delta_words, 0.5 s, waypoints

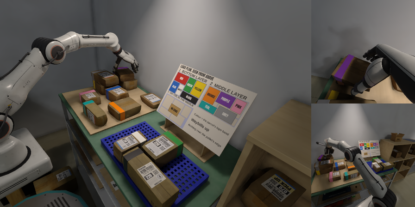R -208 463 1272, -18 94 28, 87 1 50, 136, tips 21 -13 176, 30 146 178, 5 146 178, -18 147 173, -39 140 149. Base. Camera 625, 4 51 86, 100 -8 0

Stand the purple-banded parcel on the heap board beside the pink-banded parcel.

R down 26 tipaway 0 close 1t500501501i500499500m500500500r500500500l500504498 B500500500
